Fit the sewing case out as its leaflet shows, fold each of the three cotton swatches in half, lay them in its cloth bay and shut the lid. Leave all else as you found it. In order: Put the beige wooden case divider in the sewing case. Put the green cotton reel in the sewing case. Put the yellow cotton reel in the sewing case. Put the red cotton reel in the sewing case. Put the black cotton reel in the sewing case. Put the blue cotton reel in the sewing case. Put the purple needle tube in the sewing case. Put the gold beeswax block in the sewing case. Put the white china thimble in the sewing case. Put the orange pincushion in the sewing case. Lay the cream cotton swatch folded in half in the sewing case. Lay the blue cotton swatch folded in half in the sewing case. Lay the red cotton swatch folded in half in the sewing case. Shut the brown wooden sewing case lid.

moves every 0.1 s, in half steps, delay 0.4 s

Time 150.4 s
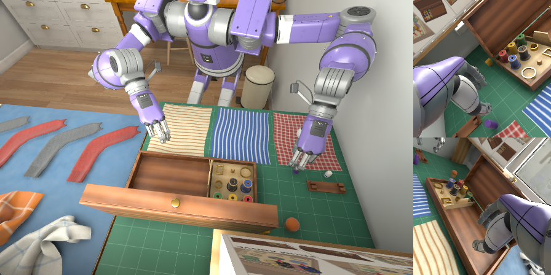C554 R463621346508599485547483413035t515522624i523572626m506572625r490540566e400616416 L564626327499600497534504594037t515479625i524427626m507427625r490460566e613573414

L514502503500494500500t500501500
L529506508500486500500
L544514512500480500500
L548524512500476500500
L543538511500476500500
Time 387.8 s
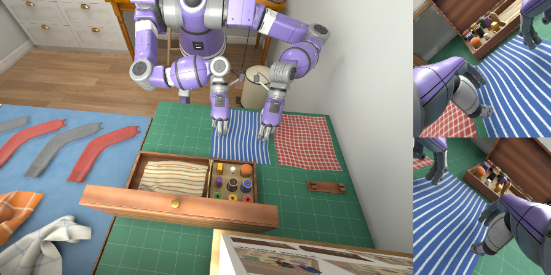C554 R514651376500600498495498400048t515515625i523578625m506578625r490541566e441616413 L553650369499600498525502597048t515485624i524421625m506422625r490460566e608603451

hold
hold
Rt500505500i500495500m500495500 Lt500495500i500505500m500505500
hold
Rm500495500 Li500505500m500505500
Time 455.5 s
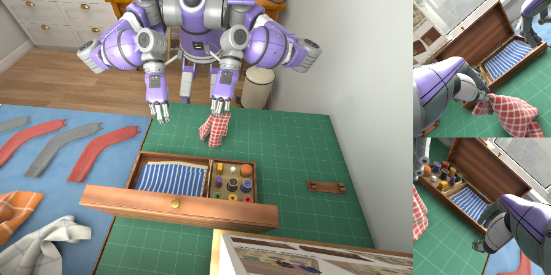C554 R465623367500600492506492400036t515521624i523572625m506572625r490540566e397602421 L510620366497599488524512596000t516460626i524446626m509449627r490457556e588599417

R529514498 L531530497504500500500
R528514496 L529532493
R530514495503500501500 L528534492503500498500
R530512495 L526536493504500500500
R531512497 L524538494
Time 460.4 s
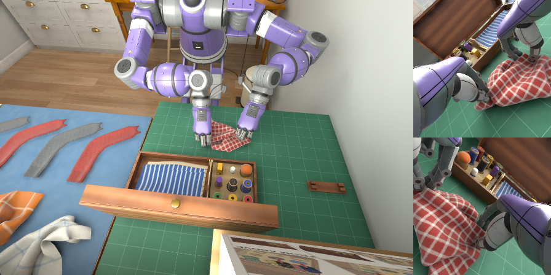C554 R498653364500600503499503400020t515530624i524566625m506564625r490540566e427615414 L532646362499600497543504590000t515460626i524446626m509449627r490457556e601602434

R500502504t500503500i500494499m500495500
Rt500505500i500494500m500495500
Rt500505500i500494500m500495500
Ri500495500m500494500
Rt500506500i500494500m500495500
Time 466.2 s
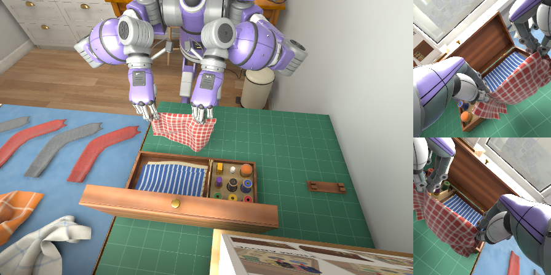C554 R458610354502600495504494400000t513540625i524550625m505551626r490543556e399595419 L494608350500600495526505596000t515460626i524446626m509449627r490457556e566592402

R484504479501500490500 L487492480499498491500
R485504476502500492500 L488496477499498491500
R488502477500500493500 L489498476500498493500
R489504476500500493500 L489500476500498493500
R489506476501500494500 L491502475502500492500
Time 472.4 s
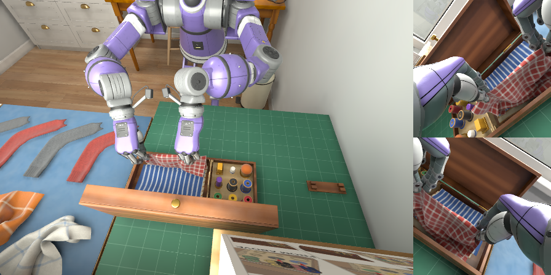C554 R449634331515599497502497400000t513540625i524550625m505551626r490543556e403606419 L487628327515599497524500597000t516460626i524446626m509449627r490457556e546595396

R499518487 L496520483497500502500
R498514489497500502500 L496514486498500504500
R498508494 L498508489
L498502494498500501500
L499502498
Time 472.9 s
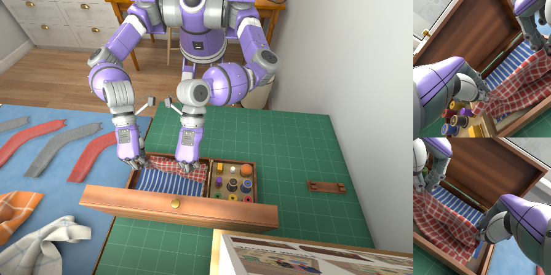C554 R449639328513599494502494400000t513540625i524550625m505551626r490543556e404608419 L486634323512599494524503597000t515460626i524446626m509449627r490457556e544598396

hold
hold
hold
R501496502500502500500 L500492500
R500490504502502499500 L500486500502502499500
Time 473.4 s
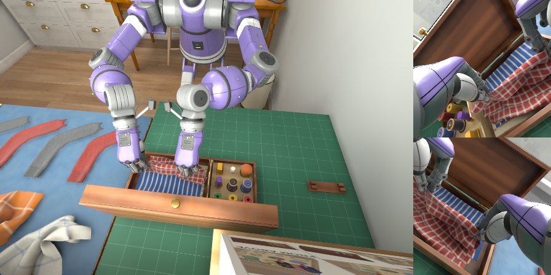C554 R449640328513599493502493400000t513540625i524550625m505551626r490543556e404609419 L485635322511599493524504597000t515460626i524446626m509449627r490457556e544599397

R501484509502502499500 L499476498502504496500e495478496
R502480511502502496500 L498472497501504494500
R502480511502504496500 L497470495501504494500
R501478509502504496500 L497470495502504496500
R503478508502504496500 L497472492502504496500
R502478506501506494500 L498472489500506496500
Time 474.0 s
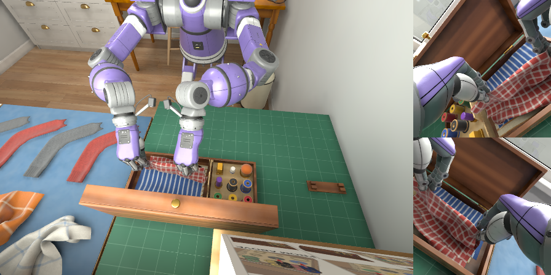C554 R449637329514599494500494400000t513540625i524550625m505551626r490543556e404608419 L485631322513599494526502597000t515460626i524446626m509449627r490457556e543596396

R502480503500506496500 L497476488500506496500
R501484502501504497500e497488499 L497478488501504497500
R501486502501504497500 L500484488501504497500
R501492502 L499490491
R501498502 L500496496
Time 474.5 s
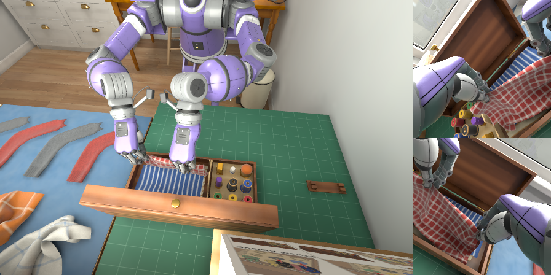C554 R450631331517598494495495400000t513540625i524550625m505551626r490543556e403606419 L485624319517598494530500595000t515460626i524446626m509449627r490457556e539591395

hold
hold
hold
hold
hold
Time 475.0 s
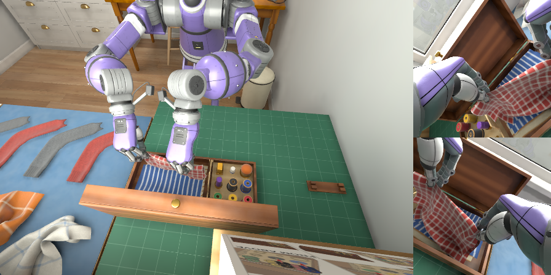C554 R450629331519598494494495400000t513540625i524550625m505551626r490543556e402605419 L484621318518598494532500595000t515460626i524446626m509449627r490457556e536589395

L502500499
hold
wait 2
R500494500 L501494502
R498488501 L502486503
R498482501 L503476508501498502500
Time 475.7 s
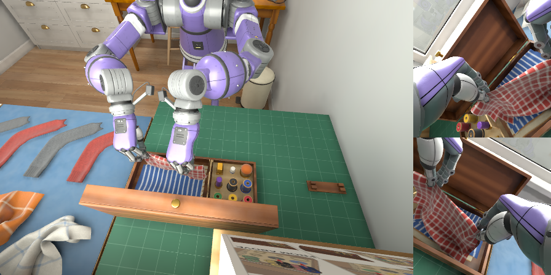C554 R450629331519598494494495400000t513540625i524550625m505551626r490543556e402605419 L485621317518598494532500595000t515460626i524446626m509449627r490457556e536589395

R498478501501498502500 L502472511501496502500
R498476501 L504472514501496502500
R498476501501496502500 L504472517501496502500
R498476501501496502500 L503474519501496502500
R498474501501496502500 L504476521503496501500
R500476504501496502500 L506482524502494499500
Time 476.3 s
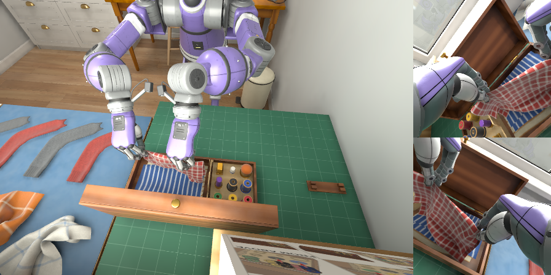C554 R450625332518598495494496400000t513540625i524550625m505551626r490543556e403602418 L485616319517598495530499595000t515460626i524446626m509449627r490457556e538587395

R501478509501496502500 L506484527502494499500
R500480512501494502500 L507486529
R500482514502494499500 L507488529501496502500e523492502
R501484516502494499500 L507492529501494502500
R500486519501494502500 L505494530
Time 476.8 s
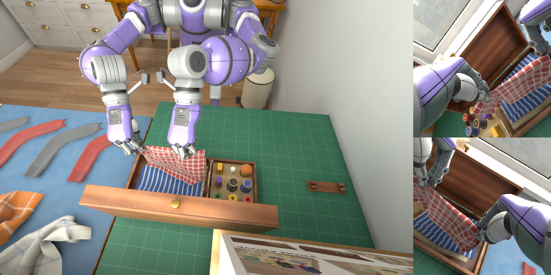C554 R450619332517599496498497400000t513540625i524550625m505551626r490543556e403599417 L486611325517599497526499597000t515460626i524446626m509449627r490457556e541585395

R500488519 L505494530
R499492517501498502500 L505496526501498502500
R500496514500498500500 L506498520
R501498509 L504500514
R500500504 L503500508
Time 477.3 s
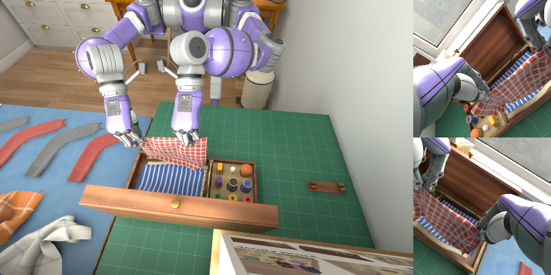C554 R450615337516599498503498400000t513540625i524550625m505551626r490543556e401598418 L487608333516599497523499597000t516460626i524446626m509449627r490457556e547584396

R499500503
R498500501
hold
hold
Ri497490496
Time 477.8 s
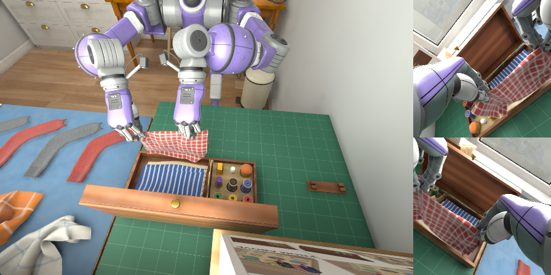C554 R450614339516599498504497400000t513540625i524550625m505551626r490543556e399598419 L488608337515599498522499598000t516460626i524446626m509449627r490457556e549585396

hold
hold
hold
hold
hold
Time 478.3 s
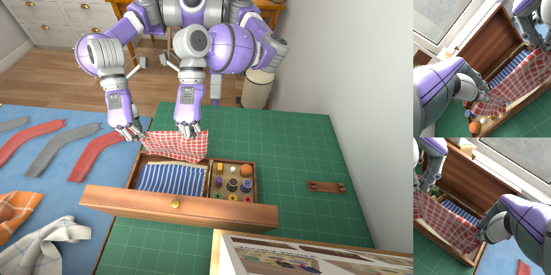C554 R450614339516599498504498400000t513540625i524550626m505551626r490543556e399598419 L488608337515599498522498598000t516460626i524446626m509449627r490457556e549585396

hold
hold
R499506503 L501506502
R500512507 L502512506
R499514510 L502514511
R500512512e488502508 L501512513
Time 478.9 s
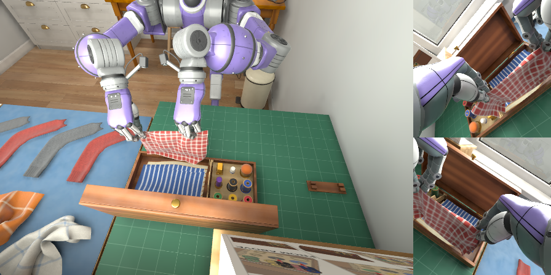C554 R450614339516599498504498400000t513540625i524550626m505551626r490543556e399598419 L488608337515599498522498598000t516460626i524446626m509449627r490457556e549585396

R501510513 L501510513
R501506513 L501506513
R500504512 L502504511
R500502507 L502502506
R500502500 L500504500
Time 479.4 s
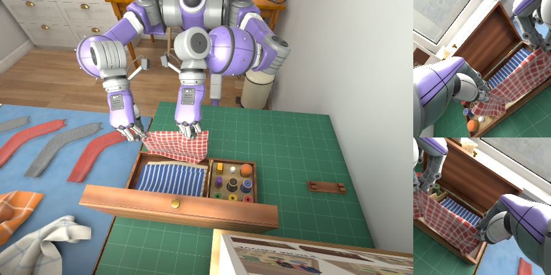C554 R450616342516599498504498400000t513540625i524550626m505551626r490543556e397599421 L488610339515599498522499598000t516460626i524446626m509449627r490457556e550587397

R498504494 L500504496
R498508489 L501508490
R497510485 L500508486
R498510482 L500510481
R496510479 L498510478
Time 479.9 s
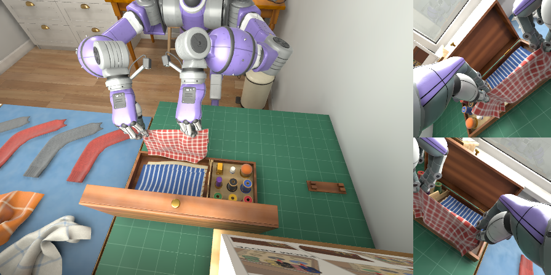C554 R450617343516599498504497400000t513540625i524550626m505551626r490543556e397600421 L489611341515599498522499598000t516460626i524446626m509449627r490457556e551588397

R496510479 L498512478
R496512479 L498512478
R497512481 L499512479
R497514481 L498514482
R498514482 L498514482
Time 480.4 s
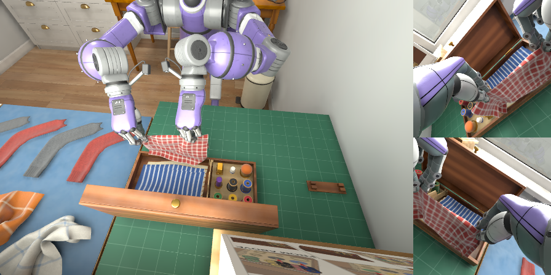C554 R450620339516599498504498400000t513540625i524550626m505551626r490543556e399601420 L488614336515599498522498598000t516460626i524446626m509449627r490457556e549588396

R497514485 L499514484
R498510489 L500512488
R498508494 L500508493
L501504497
R499502498
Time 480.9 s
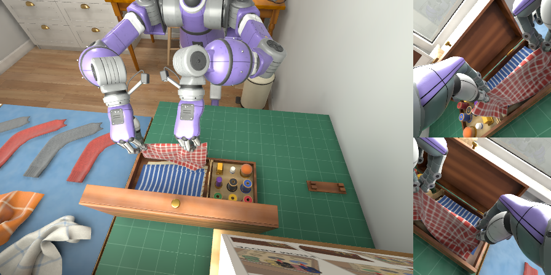C554 R449623334516599498504498400000t513540625i524550626m505551626r490543556e402601418 L488617331515599498522498598000t516460626i524446626m509449627r490457556e546590396

hold
hold
hold
hold
hold
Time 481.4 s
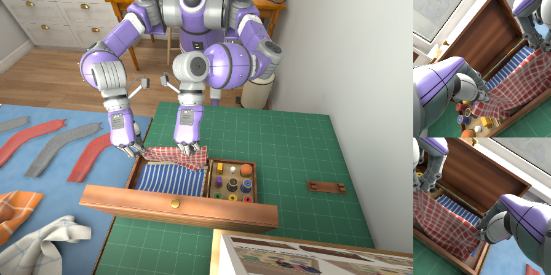C554 R449625333516599498504498400000t513540625i524550626m505551626r490543556e402602418 L487619330515599498522498598000t516460626i524446626m509449627r490457556e546590396

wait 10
R500498500 L500498500
R498488501499500503500 L500492500
R499478503 L500482500498500501500
R500466504498500504500 L501470502
R500460504 L502462503497500502500
R498458508497500502500 L500460504495500503500e508478502
R499458513497500502500 L501462509495500503500
R500462522495500503500 L502466518494502506500
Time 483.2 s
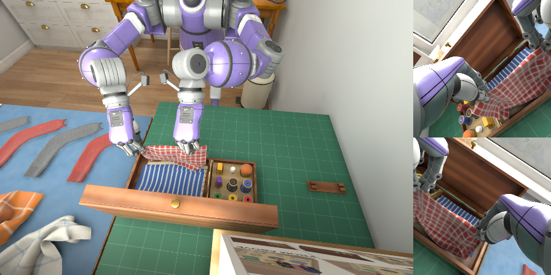C554 R449620333514599497504497400000t513540625i524550626m505551626r490543556e402600418 L487615330515599497522499598000t516460626i524446626m509449627r490457556e546589396

R501470531494500502500 L501474528494502506500
R499478536492500503500 L504482536494500506500
R502486539494500502500 L503488538494500506500
R502492544494502502500e471500518 L504496540494502506500
R502496544494502502500 L506502542493502504500
